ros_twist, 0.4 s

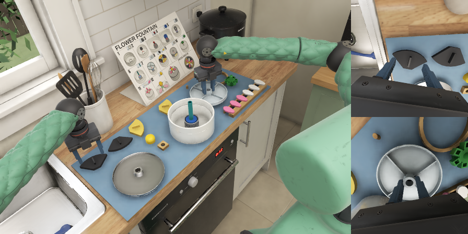R 810 -150 58, 0 0 -100, 0 -100 0, 31. L 695 405 60, 0 0 -100, 9 -100 0, 70. Camera -57 337 799, 70 -26 -67, -42 -90 -10

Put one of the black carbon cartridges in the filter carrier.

right_twist: {linear: {x: -0.080, y: 0.092, z: 0.225}, angular: {x: 0.00, y: 0.00, z: -0.05}}
right_gripper: {position: 0.000}
left_twist: {linear: {x: -0.001, y: 0.001, z: 0.001}, angular: {x: 0.00, y: 0.00, z: 0.00}}
left_gripper: {position: 0.070}
